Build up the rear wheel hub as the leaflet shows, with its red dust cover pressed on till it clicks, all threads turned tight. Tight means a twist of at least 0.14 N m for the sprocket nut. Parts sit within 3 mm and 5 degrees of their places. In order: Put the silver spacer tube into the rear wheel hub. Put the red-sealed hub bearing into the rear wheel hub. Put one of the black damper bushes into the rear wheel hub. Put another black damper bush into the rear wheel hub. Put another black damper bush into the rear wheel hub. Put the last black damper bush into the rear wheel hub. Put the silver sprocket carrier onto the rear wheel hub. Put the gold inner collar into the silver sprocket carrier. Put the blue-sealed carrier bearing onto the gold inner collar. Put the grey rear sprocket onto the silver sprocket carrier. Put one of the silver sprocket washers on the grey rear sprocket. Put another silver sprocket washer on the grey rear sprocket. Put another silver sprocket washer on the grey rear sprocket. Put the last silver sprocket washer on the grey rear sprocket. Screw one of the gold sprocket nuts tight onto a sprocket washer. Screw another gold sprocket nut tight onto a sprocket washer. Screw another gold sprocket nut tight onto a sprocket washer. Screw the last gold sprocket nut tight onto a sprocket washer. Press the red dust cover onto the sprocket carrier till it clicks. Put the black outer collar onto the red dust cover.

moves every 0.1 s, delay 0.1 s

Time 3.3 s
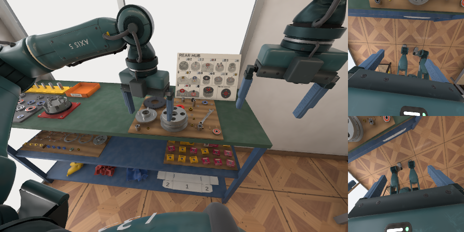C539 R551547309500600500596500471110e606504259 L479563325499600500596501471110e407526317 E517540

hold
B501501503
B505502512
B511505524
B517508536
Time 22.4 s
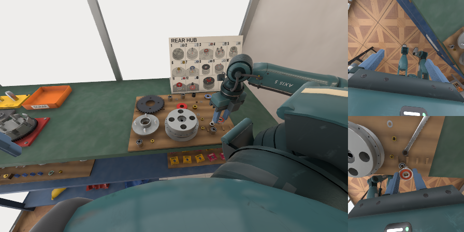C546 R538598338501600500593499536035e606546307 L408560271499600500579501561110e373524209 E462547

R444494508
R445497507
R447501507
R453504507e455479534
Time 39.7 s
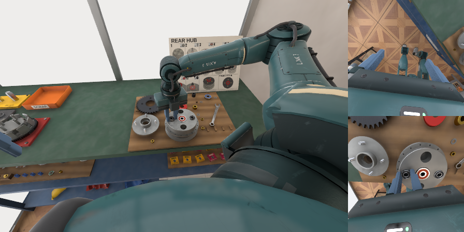C547 R495602342500600500594500535024e568531340 L408561271500600500579501561110e373524209 E462547

hold
hold
hold
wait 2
R500492504
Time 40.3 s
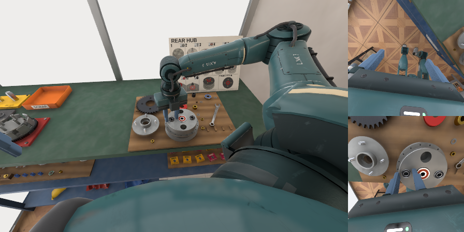C547 R495602342500600500594500535034e568531340 L408561271500600500579501561110e373524209 E462547

R499486512
R498487529e498493500
R497494546
R497500555
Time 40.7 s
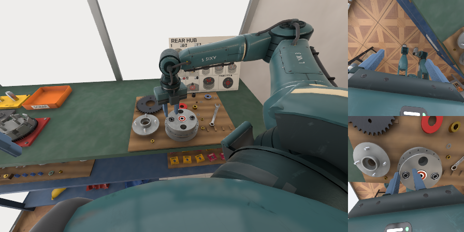C546 R495598350500600500594500535034e567529341 L408561271500600500579501561110e373524209 E462547

R497505557
R497508556
R496510556501499500500
R496513555
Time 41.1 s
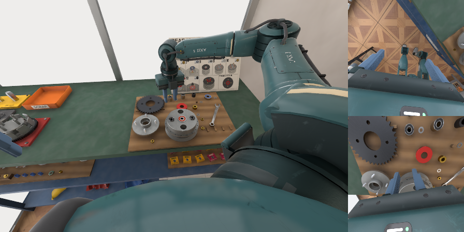C546 R494600374500600499594500535034e559531344 L408561271500600500579501561110e373524209 E462547

R497515550e471507506
R498516537
R498515522
R499511509
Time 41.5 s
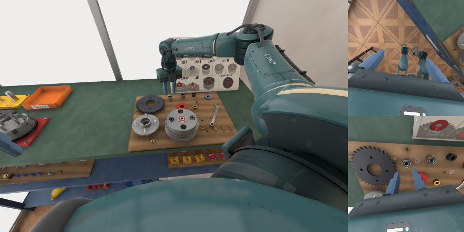C547 R493606392500600499593500536034e548535346 L408561271500600500579501561110e373524209 E462547

R499505503
hold
hold
R500500499
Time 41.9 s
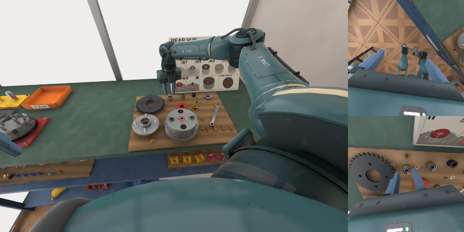C546 R493608394500600500593500536034e547535346 L408560271500600500579501561110e373524209 E462547

hold
hold
hold
R501506499
R502511499
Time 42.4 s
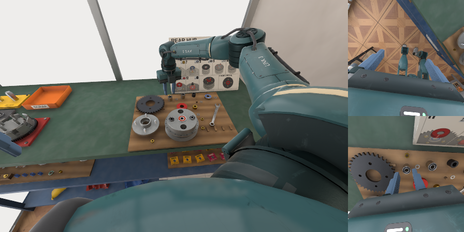C547 R493608393500600500593500536034e548536346 L408560271500600500579501561110e373524209 E462547

R502515499
R501516499
R500511499
R500505500
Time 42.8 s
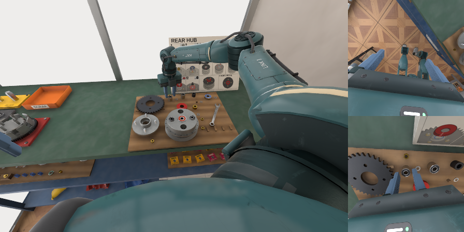C547 R493614393500600500593500536034e547538346 L408560271500600500579501561110e373524209 E462547

hold
hold
R499500500500500500467
hold
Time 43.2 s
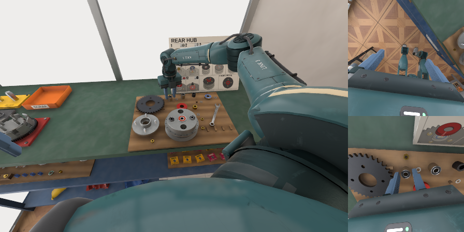C547 R493615393500600500593500536034e547538346 L408560271500600500579501561110e373524209 E462547

hold
hold
hold
hold
R502490496
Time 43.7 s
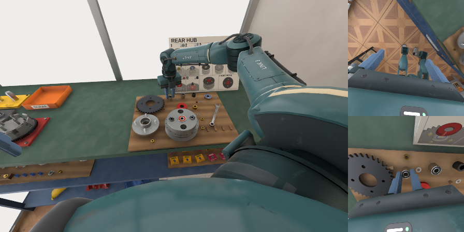C547 R493615393500600500593500536023e547538346 L408560271500600500579501561110e373524209 E462547

R503479490
R507469478
R511467466
R514468458
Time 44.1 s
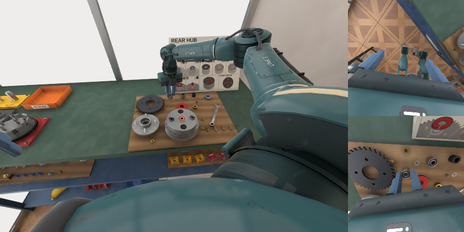C547 R495605386500600501593500536023e557533344 L408561271500600500579501561110e373524209 E462547

R515471454e536487488
R515476452e534491487
R516481451499501500500e533496486
R515491455e526500488
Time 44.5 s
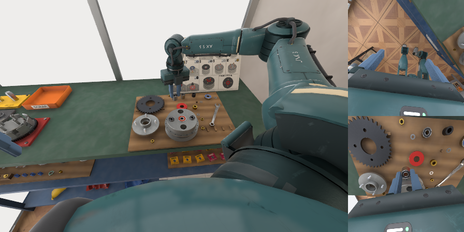C546 R501594367500600501593500536023e571529339 L408561271500600500579501561110e373524209 E462547

R513501461
R507509476
R503513490
R501509498
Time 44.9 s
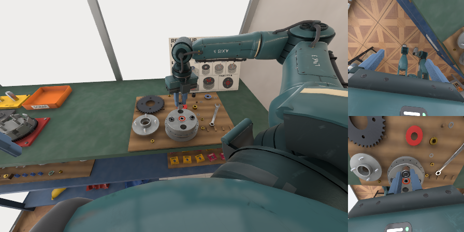C546 R505595354500600500594500535023e577531336 L408561271500600500579501561110e373524209 E462547

hold
hold
hold
hold
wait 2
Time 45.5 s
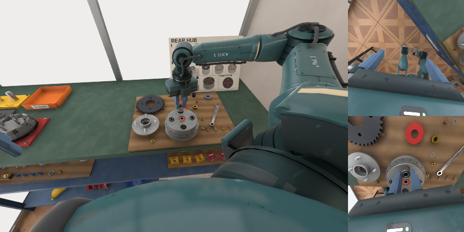C547 R505597354500600500594500535023e577531336 L408561271500600500579501561110e373524209 E462547

R500502499
R501503499
hold
hold
hold
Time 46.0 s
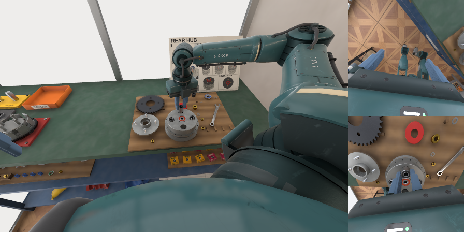C547 R505597353500600500594500535023e577531336 L408561271500600500579501561110e373524209 E462547

R500504500
R500508500
R500511500
R500511500
R500508500
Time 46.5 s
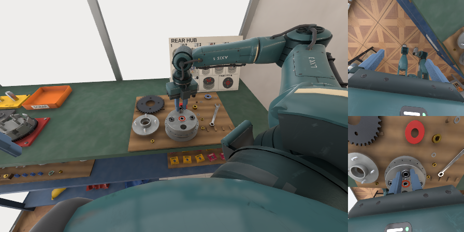C546 R505601353500600500594500535023e577532336 L408561271500600500579501561110e373524209 E462547

R500503500
hold
hold
R500500500500500500510
hold
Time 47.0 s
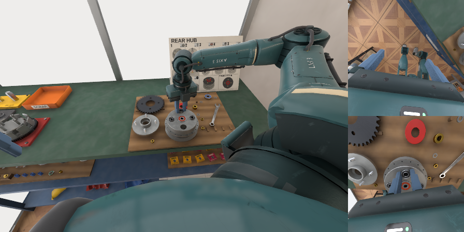C547 R505602353500600500594500535023e577533336 L408561271500600500579501561110e373524209 E462547

hold
hold
hold
hold
R500493503
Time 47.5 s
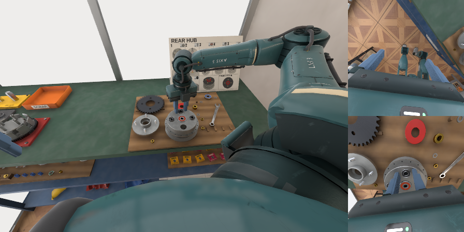C547 R505602353500600500594500535033e577533336 L408561271500600500579501561110e373524209 E462547

R501487509500500500503
R503487526
R505493542
R506500550
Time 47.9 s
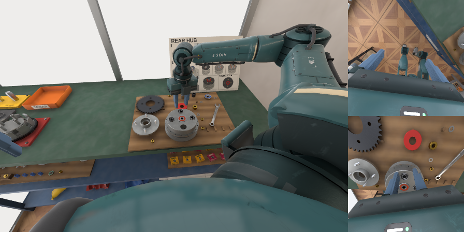C546 R507598364500600500594500535036e576532337 L408561271500600500579501561110e373524209 E462547

R506505552
R506509553e480499509
R506512552501499500500
R506514549
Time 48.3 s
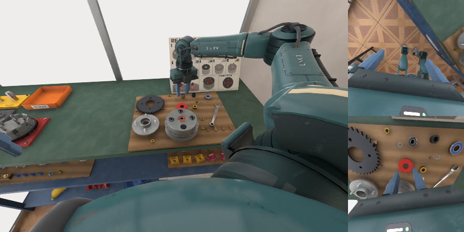C546 R510601385500600500594500535036e568532341 L408560271500600500579501561110e373524209 E462547

R505516542
R503515529
R501513514
R500508504
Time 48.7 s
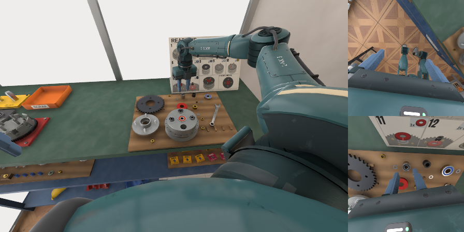C547 R511607398500600500593500536036e560535343 L408560271500600500579501561110e373524209 E462547

hold
R500501500
hold
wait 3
R500506500
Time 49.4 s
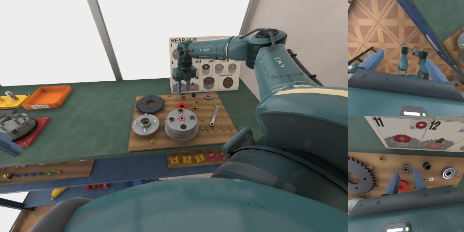C546 R511608398500600500593500536036e560535344 L408560271500600500579501561110e373524209 E462547

R500512500
R500516500
R500516500
R500511500
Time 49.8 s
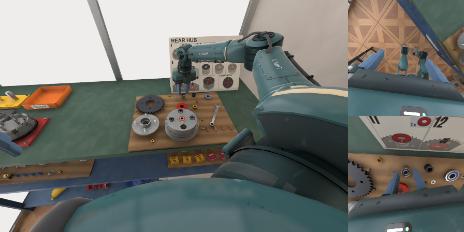C547 R511614398500600500593500536036e559538344 L408560271500600500579501561110e373524209 E462547

R500505500
hold
R500500500500500500464
R500500500
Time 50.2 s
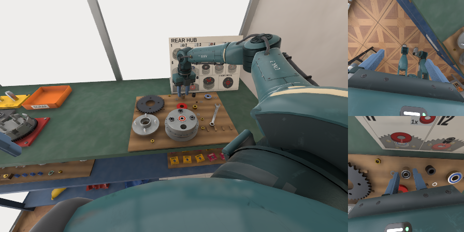C546 R511615398500600500593500536034e558538344 L408560271500600500579501561110e373524209 E462547

hold
hold
hold
hold
R500488497
